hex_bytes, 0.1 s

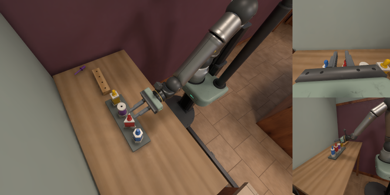R -19 582 263, -80 27 -53, -57 -5 82, 24. Base. Camera 788, 5 86 51, 100 -6 0

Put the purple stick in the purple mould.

7FD8648138097DF7E5C86800800800
